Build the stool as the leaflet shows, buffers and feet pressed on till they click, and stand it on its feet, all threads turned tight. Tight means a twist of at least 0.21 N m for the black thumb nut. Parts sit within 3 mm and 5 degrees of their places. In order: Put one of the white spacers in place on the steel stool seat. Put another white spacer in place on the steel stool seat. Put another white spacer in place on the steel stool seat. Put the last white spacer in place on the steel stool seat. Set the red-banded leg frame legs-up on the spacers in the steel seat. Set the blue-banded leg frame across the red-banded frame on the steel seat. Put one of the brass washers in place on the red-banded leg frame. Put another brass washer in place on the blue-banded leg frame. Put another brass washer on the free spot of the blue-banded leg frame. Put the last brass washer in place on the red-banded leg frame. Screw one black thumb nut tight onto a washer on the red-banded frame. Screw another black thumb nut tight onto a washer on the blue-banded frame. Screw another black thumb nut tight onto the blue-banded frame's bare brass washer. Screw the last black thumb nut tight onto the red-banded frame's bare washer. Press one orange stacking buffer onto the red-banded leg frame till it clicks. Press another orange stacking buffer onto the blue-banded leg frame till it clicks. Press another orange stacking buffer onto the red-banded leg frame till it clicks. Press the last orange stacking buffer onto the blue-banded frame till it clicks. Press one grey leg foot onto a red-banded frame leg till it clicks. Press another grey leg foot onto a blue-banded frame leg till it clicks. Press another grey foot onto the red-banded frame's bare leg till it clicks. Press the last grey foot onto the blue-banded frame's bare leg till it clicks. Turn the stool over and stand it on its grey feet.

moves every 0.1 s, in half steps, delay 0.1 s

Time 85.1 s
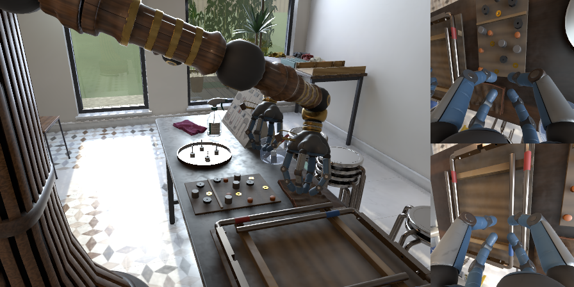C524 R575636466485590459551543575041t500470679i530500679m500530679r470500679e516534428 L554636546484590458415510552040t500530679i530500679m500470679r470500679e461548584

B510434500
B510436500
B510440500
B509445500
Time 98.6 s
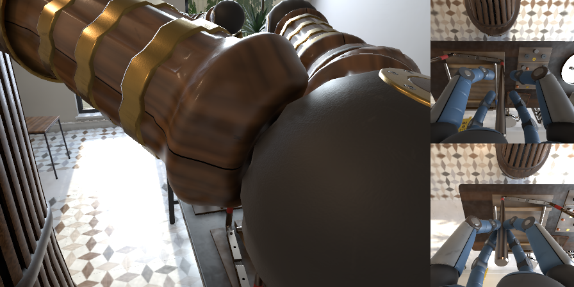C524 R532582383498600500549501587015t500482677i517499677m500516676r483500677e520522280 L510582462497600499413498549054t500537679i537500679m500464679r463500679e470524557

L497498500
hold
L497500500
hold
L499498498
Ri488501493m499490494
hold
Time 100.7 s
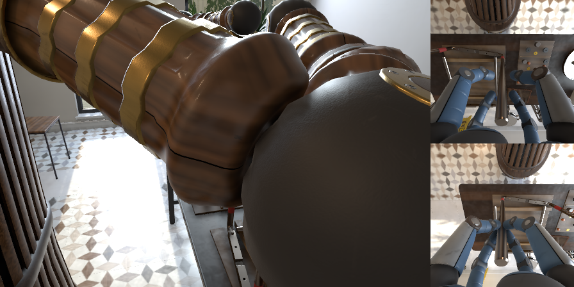C524 R533582383498600500549501587015t500482677i517499676m500516676r483499677e520522280 L520583464497600499413498549054t500537679i537500679m500464679r464500679e473523555

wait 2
L500500503t500498500m500501500
L502500503t500494500i496500500m500505500r504500500
Rm500491495r509500495 L504498502
L503498500t500494500i496500500m500505500r505500500e504492499
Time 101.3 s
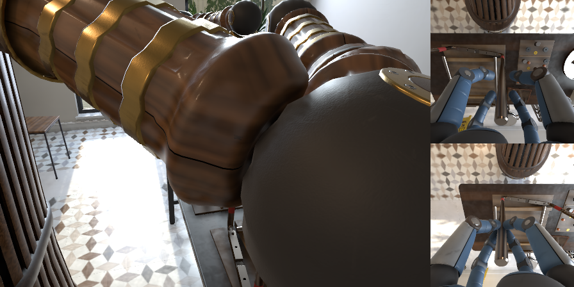C524 R533582383498600500549501587015t500482677i517499676m500516676r483499677e520522280 L521583464497600499413498549047t500533679i535500679m500466679r465500679e473523555

Lt500494500i495500500m500505500r505500500
Lt500494500m500505500r505500500
Lt500494500i495500500m500505500r505500500
Lt500494500i495500500m500505500r505500500
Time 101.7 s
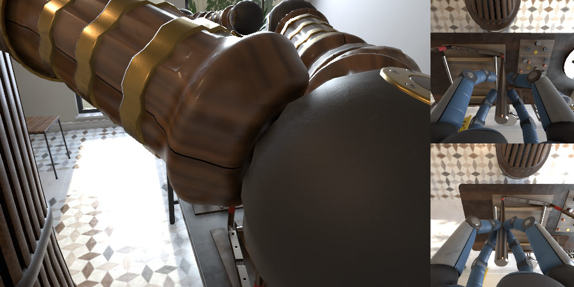C524 R533582382498600500549501587015t500482677i517499676m500516676r482499677e520522280 L522582464497600499413498549035t500527679i530500679m500471679r470500679e473522555

Lt500494500i495500500m500505500r505500500
Lt500494500i495500500m500505500r505500500
Lt500494500i495500500m500505500r505500500
Lt500494500i495500500m500506500r505500500
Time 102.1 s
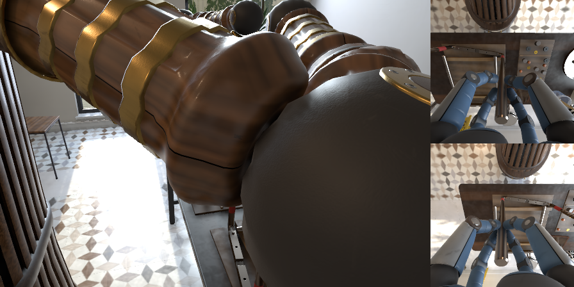C524 R533582383498600500549501587015t500482677i517499676m500516676r482499677e520522280 L522582464497600499413498549021t500518679i524500679m500478679r477500679e473522555

Lt500494500i495500500m500506500r505500500
Lt500499499i494500500m500501499r506500500
L498500501i494500500r501500500
Rt500508495i486500492m500489494r512500494 Li494500500r500500499
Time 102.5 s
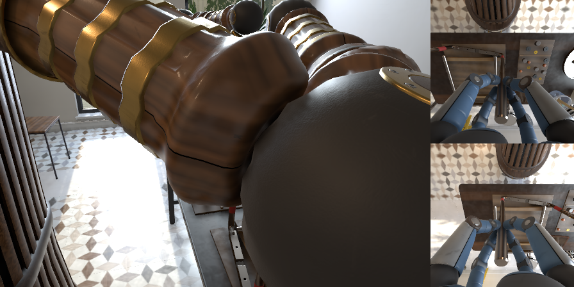C524 R533582382498600500549501587015t500482677i517499676m500516676r482499677e520522280 L522582464497600499413498549016t500515680i519500679m500479681r480500680e473522555

Rt500510494i484500490m500487492r514500492 Lt500495498i496500498m500507498r507500497
Rt500507496i488500493m500491495r509501495 Lt500490495i489500492m500515493r516500492
Lt500487494i485500490m500519491r520500490
Ri487501493m500490495r510501495 Lm500518490
Ri488501493m500491495 Lr518500490
Ri487500493m500490495 Li486499491
Ri488500493m500491495
hold
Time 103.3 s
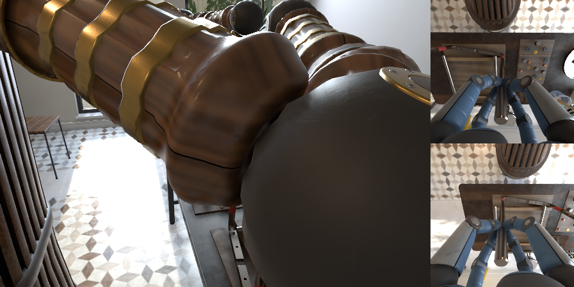C524 R533582383498600500549501587015t500482677i517499676m500516676r482499677e520522280 L522583464497600499413498549014t500514679i515501678m500480680r482500679e473522555

hold
R494476502t500509495i485500491m500488493r513500493 L496476501i486498492
R491452501t500510494i483500489m500486491r515500491e514468502 L493452500500500497500
R491440501500500497500t500511494i482500489m500485491r516500491e519428499 L490440500t500487492i484497491m499520488r520500488e509454509
R491436501r516501491e519418499 L490436500500500497500t500486491i482497490m499522487r522501487e511426509
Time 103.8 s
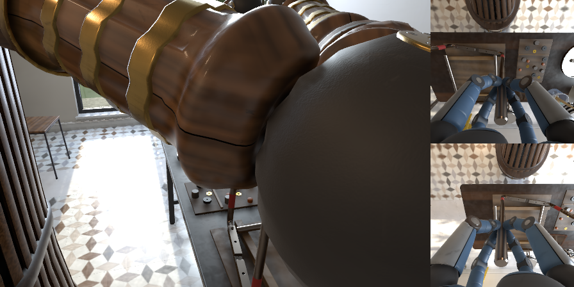C524 R532576383498600500549501587014t500482677i516499676m500516676r483499677e521519280 L521576464498600500413499549014t500514679i515501678m500480680r482500679e474519556

R495434511e520440510 L494432509t500485490i480497488m499524485r524501485e505426514
R502440523500498500500t500509495i485501491m500488493r512501493 L496438522t500485491e490450517
R513458549499496498500t500510494i483501490m500486492r514501492 L505458548499496498500t500487493i484497491m500521488r521501488e470476524
R527478575499496498500t500509495i485500491m500488493r512501493 L511480571t500489494i486497493m500519490r519500490e453490534
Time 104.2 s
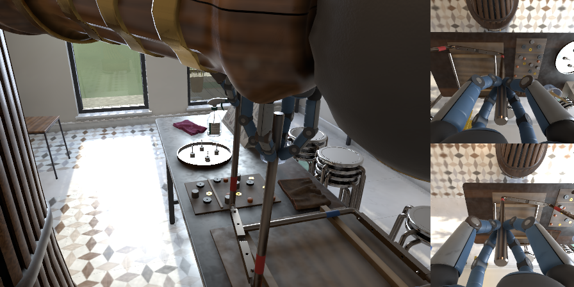C524 R532563386500600500548500587014t500482677i516499676m500516676r483499677e526505282 L521563468500600500413500549013t500513679i515501678m500480679r482500679e474505559

R531492588500496500500t500507496i487500493m500490495r510501495 L516492584500494500500i487496493m499518490r518500490
R533498590502494499500t500509495i485500491m501488493r513501493 L519498588500494500500t500488493i485496491m499520488r520500488
R533500587502494499500t500510494i483500490m500486492r515501492 L518500583500494500500t500486492i483496490m499523487r523501487
R531500584502496499500t500511494i482500489m500485491r516501491e541496584 L516500580500494500500t500485491i481496488m499525485r525501485
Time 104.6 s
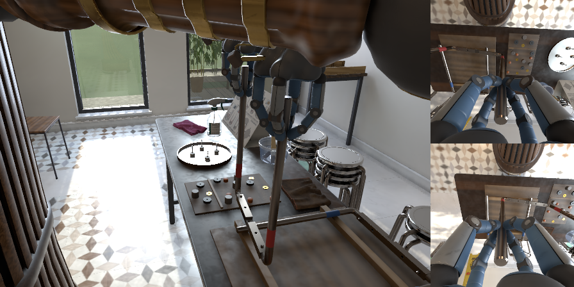C524 R540562405500600499545501589014t500482677i516499676m500516676r483499677e538503300 L525562486500600499411500545014t500514679i515501678m500480679r482500679e462504567

R531500584502494499500e536494585 L518500580502494499500
R532502585502494499500e532498585 L518502580502494499500
R534502584502496499500e527500582 L518504580500494500500r524500485
R534502584502494499500e522502582 L518502580500496500500
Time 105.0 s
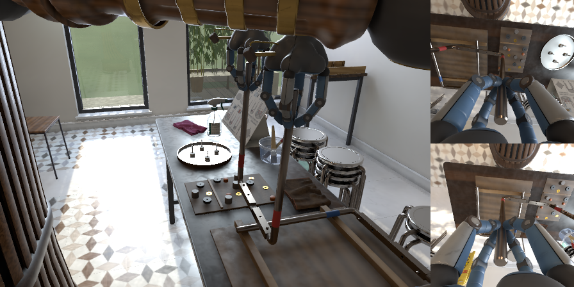C524 R547563425499600499541501591014t500482677i516499676m500516676r483499677e546501319 L529563505500600499409500541013t500514679i515501678m500480679r482500679e451505572

R532500583502494499500e518500580 L519502578502496499500
R530500577503496498500e514498581 L518500573502494499500
R524500561502496496500e509498565 L512500558
R516500543e505500545 L509500540502496499500
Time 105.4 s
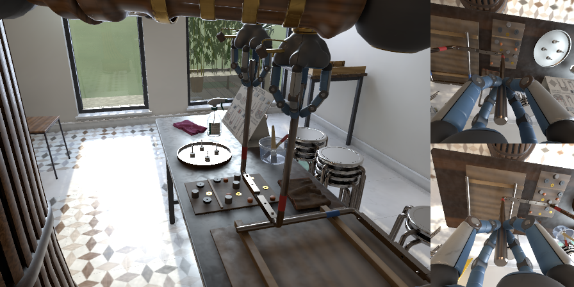C524 R555564443500600499538501593014t500482677i516499676m500516676r483499677e550501338 L534564523500600499407500538013t500514679i515501678m500480679r482500679e444504574

R507496520 L504498516
L500496500
Lt499485491i482495489r524501485
L498496494
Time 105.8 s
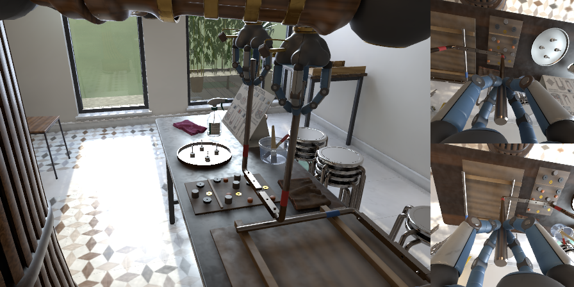C524 R557564448501600499537500593014t500482677i516499676m500516676r483499677e551500344 L535564527500600499407500537013t500513679i515501678m500480679r482500679e442504575

hold
hold
R498498497
L500496493
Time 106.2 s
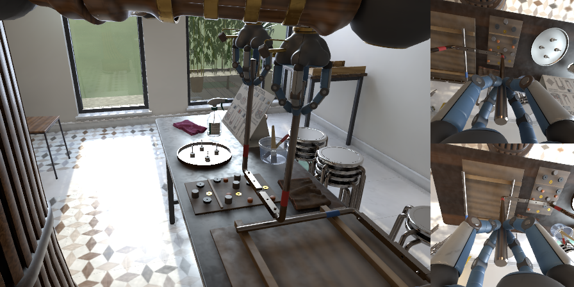C524 R557564448501600500537500593014t500482677i516499676m500516676r483500677e551501343 L535564527500600500407500537013t500513679i515501678m500480679r482500679e442504575

R498498494
hold
hold
hold
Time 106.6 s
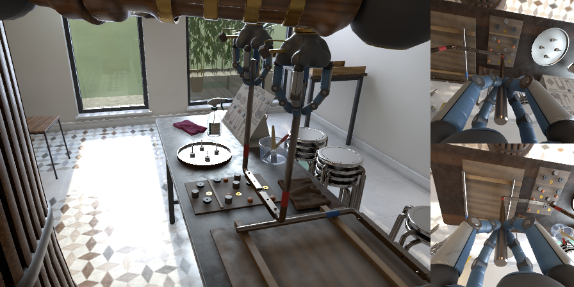C524 R557564447501600500537500593014t500482677i516499676m500516676r483499677e551501343 L535564527500600500407500537013t500513679i515501678m500480679r482500679e443504575

Lt499485491i482494489 B500501500
Rt499511494m501486492r516500491 Lt499485491 B499506500
Lt499485492 B498512500
Lt499485492 B497518500
Lt499486492r525501485 B496524500
